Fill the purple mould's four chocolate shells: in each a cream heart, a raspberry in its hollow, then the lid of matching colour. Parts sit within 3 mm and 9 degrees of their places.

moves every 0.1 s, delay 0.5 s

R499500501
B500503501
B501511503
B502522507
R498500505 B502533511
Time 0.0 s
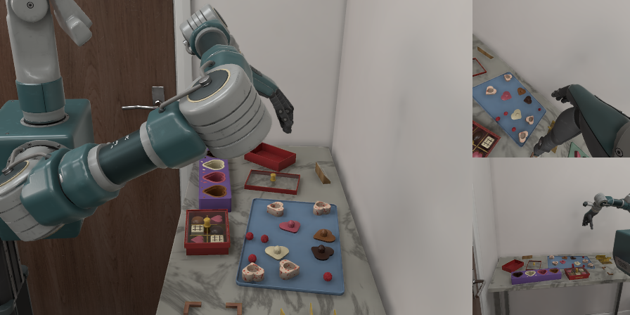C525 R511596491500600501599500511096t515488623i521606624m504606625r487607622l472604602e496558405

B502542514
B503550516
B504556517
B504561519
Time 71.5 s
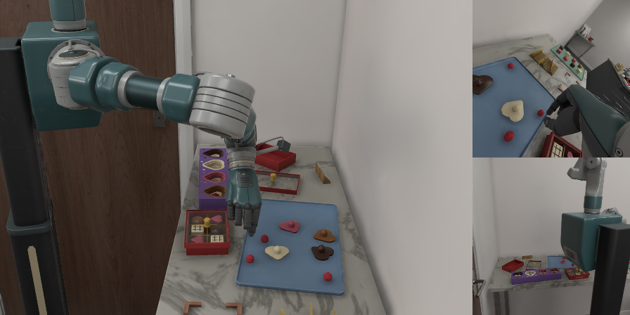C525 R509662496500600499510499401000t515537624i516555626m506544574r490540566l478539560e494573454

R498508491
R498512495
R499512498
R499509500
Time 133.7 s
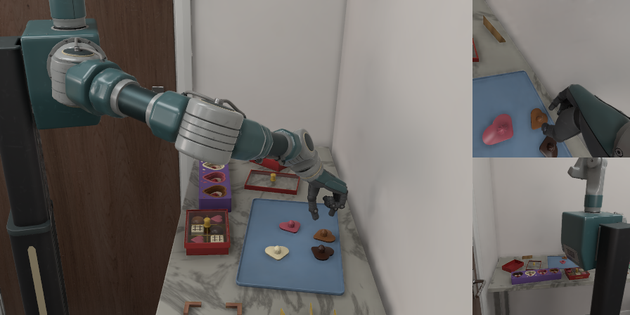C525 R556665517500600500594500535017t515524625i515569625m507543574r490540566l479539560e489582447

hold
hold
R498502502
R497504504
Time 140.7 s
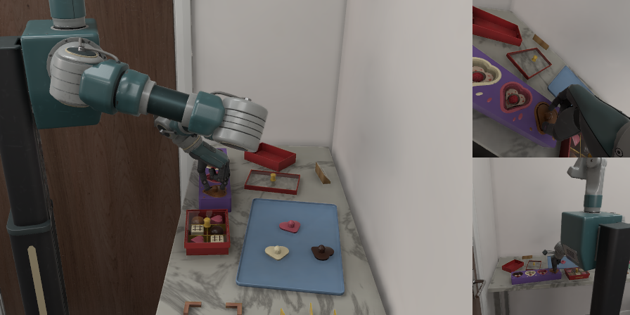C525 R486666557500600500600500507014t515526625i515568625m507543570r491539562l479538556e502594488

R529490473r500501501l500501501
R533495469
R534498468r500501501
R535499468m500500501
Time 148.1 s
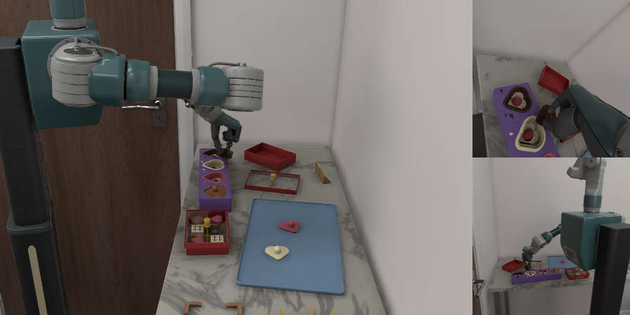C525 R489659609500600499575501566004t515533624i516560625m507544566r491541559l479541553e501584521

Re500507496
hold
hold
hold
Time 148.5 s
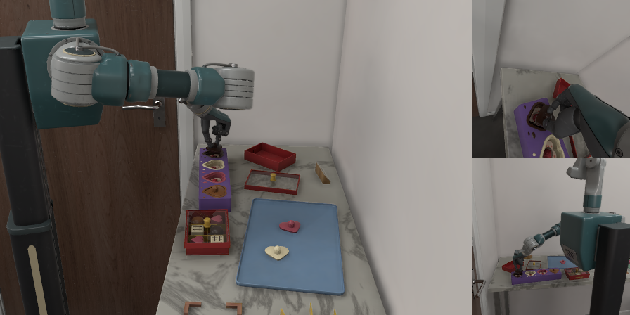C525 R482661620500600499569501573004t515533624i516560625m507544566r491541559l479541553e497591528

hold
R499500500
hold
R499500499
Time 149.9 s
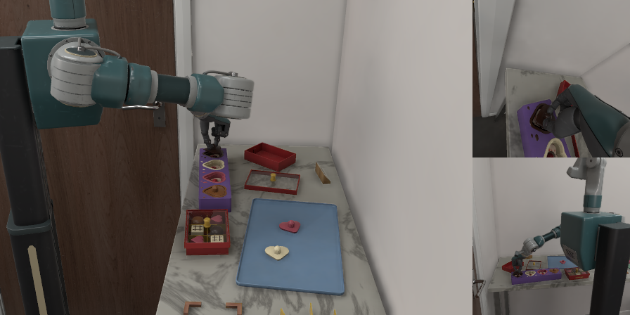C525 R482662620500600500566500575004t515533624i516560625m507544566r491541559l479541553e498592527

R499504500t500506499i500495499
Rt500502500i500498500
R499502500t500499500i500501500
R499501500t500498500
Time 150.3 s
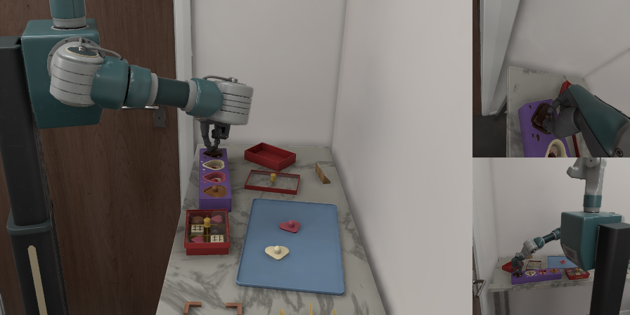C525 R482665620500600499563500577004t515533624i516560625m507544566r491541559l479541553e497597526

Rt500498500i500502500
Rt500498500i500503500
Rt500495500i499506500m500500501r500500501l500500501
Rt500496500m500499503r500498503l500499504
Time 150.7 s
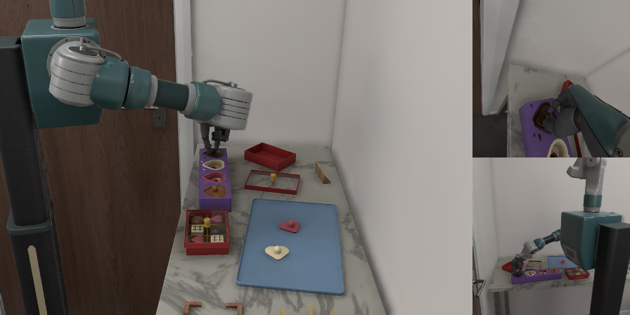C525 R482666621500600499563500577005t515532625i515561626m507544566r491541559l479541553e496598525

Rm500498504
Rm500498504r500498503l500500503
R499499500m500500502r500500502l500500502
R499495500m500500502r500500502
R500491499500501500500t500499500i500501500m500500502r500500502
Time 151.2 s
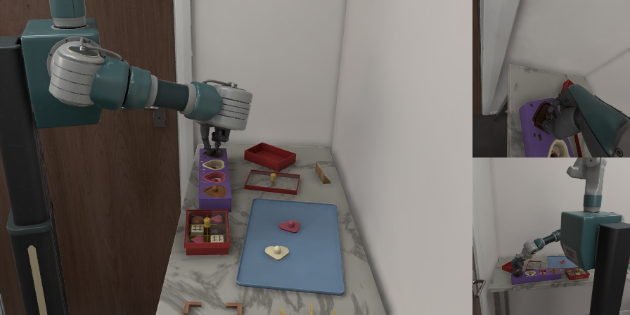C525 R482666620500600499563500577011t515528625i515565626m507544566r491541559l479541553e496598525

R503486493500502500500t500498500i500501500m500500502l500499501
R507484485500503500500r500500502
R514486473500503500500m499501501r499501502l500499502
R519491463500503500500
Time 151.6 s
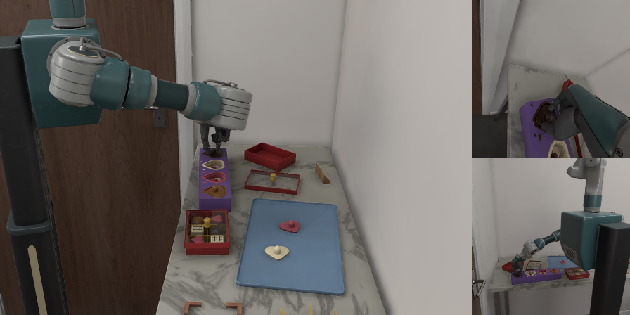C525 R482666620500600499563500577013t515526625i515568626m507542570r491539563l478540557e496598525

R524495456m500501501
R525498452500502500500m500501501
R526500451500503500500
R526500451500503500500m500501501
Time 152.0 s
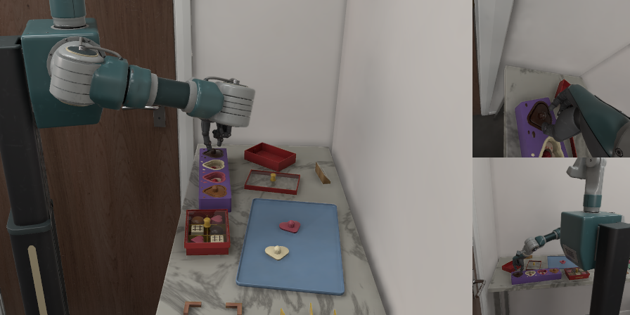C525 R484660616500600499566500575016t515525625i515569626m507542572r491539565l478539559e500594519

R526499451499503500500
R526499451499503500500
R526500451
R526500451500502500500
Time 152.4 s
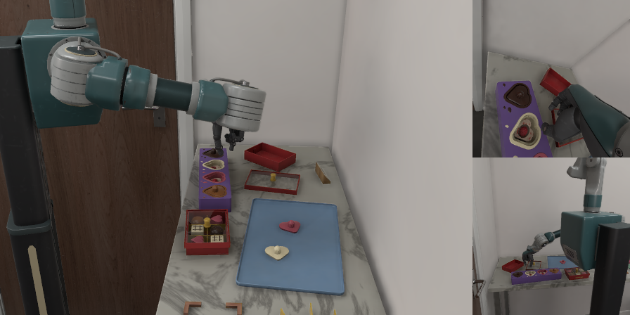C525 R496658597500600500568500573016t515525625i515569626m506543573r490540566l478539560e504590498

R526499452500503500500
R525499452500503500500
R526499452499503500500
R526500451499503500500
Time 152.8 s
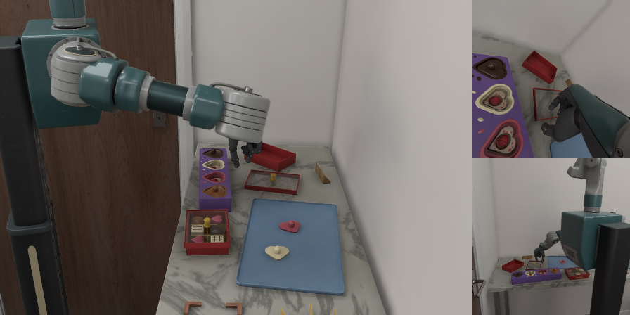C525 R508658576500600500572500570017t515525625i515569626m506543574r490540566l478539560e502586476

R526501451500503500500
R525503452500503499500
R522508458500503499500
R517514467499503500500
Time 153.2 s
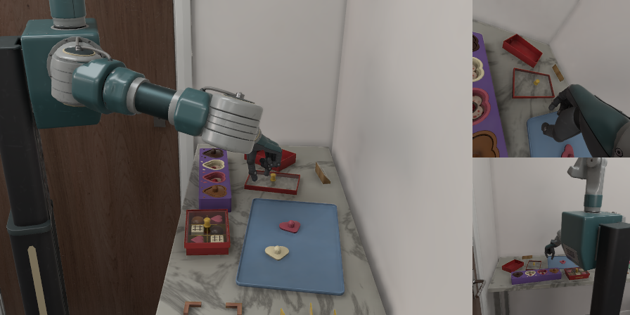C525 R520658555500600500574500567017t515525625i515569626m507543574r490540566l478539560e495583458

R511518479499503500500e496501495
R505518489500503500500
R501513496500502500500
R499508499500502500500
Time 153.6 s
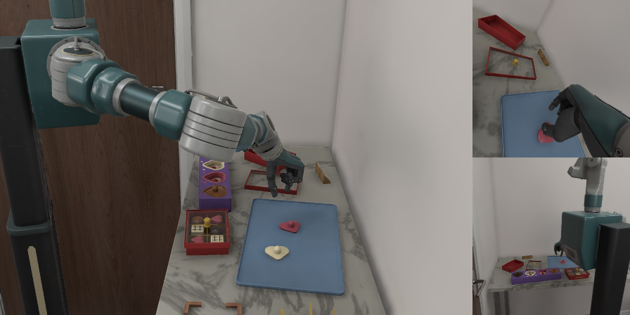C525 R533659535500600500577500564017t515525625i515569626m507543574r490540566l478539560e487580445

R499502501500502499500
hold
hold
hold
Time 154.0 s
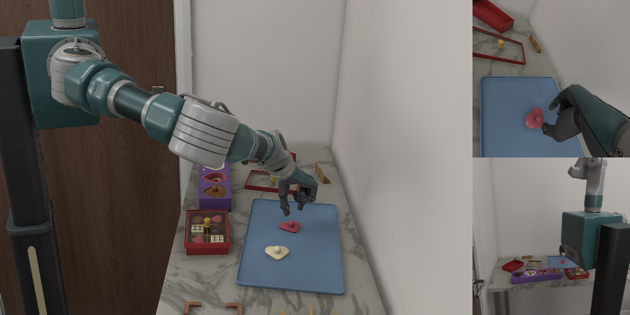C525 R537666526500600500580500560017t515525625i515569626m507543574r490540566l478539560e486582444

R499500501
hold
hold
hold
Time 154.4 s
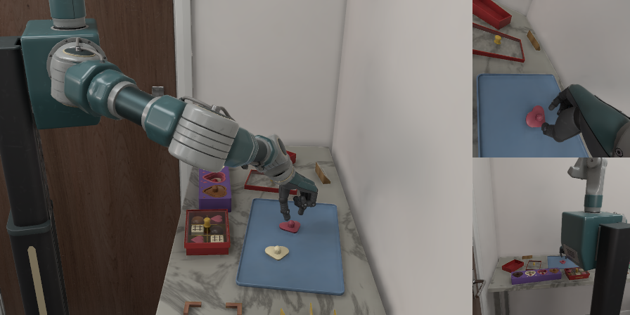C525 R538668526500600500581500559017t515525625i515569626m507543574r490540566l478539560e486583444

hold
hold
R498499501
hold
R498499501
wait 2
R498502502
R497504504
R497505505
R497506504
R497509503
R498511501t500503500i500497500
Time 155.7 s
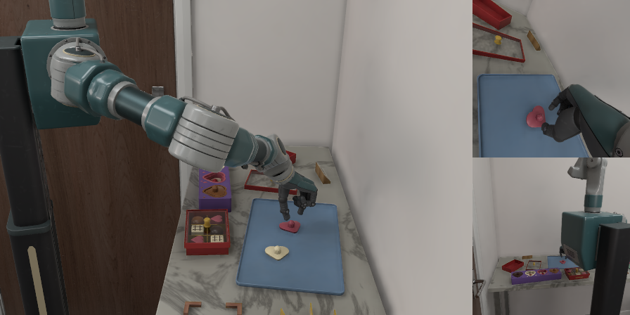C525 R537668526500600500581500559017t515525625i515569626m507543574r490540566l478539560e486583444

R499509501t501506499i501494499m500500499r500500499l501500499
R499506501t500503500i500497500m500500501r500501500l501500500
hold
Rm500500501
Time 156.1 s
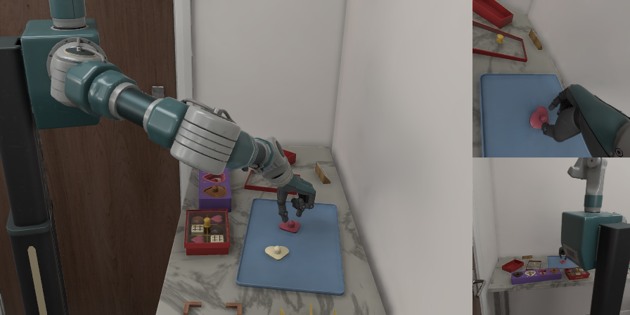C525 R536671528500600500581500559017t515525625i515569626m506543574r490540566l478539560e487585445

hold
Rt500505500i500493500
Rt500506500
Rt500506500i501493500
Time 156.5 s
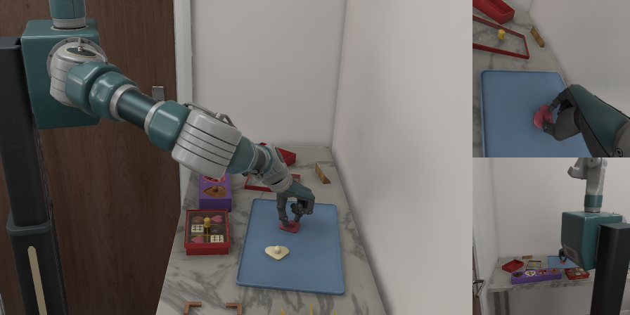C525 R536674528500600500581500559011t515528624i515566626m507543574r490540566l479539560e487587446

Rt500506500i501494500
Rt500504498i501494498m500500499r500500499l500500499
Rt501507498i501491497m500500497r500500497l500500497
R499498500t501507497
R499493500500501500500t501511498i501490498m500500497r500500497
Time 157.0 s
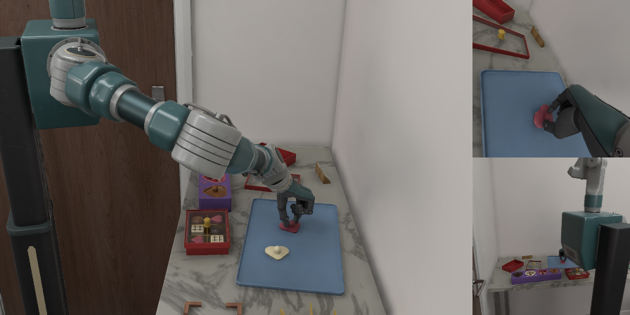C525 R536674528500600500581500559005t515532625i515561626m507543575r490541566l479539560e487587446

R498486502500504500500m500500497r500500497l501500498
R496479503500509500500m500500497l501501498
R493476506500513500500
R490476510500516500500i501492497m500500497r500501497l500500498
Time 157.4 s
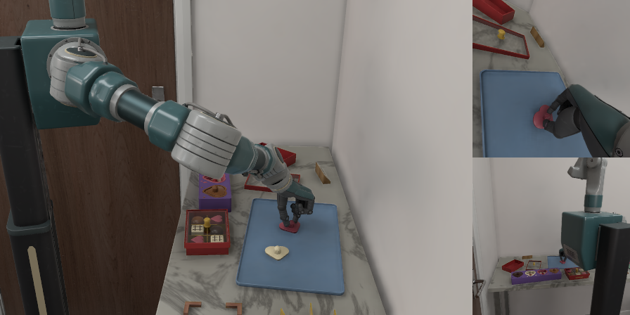C525 R536674528500600500581500559004t515532625i516559626m507543572r490540564l479539558e487586446

R487480514500517500500m500500497l500500498
R485485516499517500500t500499501i500500501m500500506r500500505l500499505
R489492511499511500500t499502501i500499501r500499507
Rt499503500
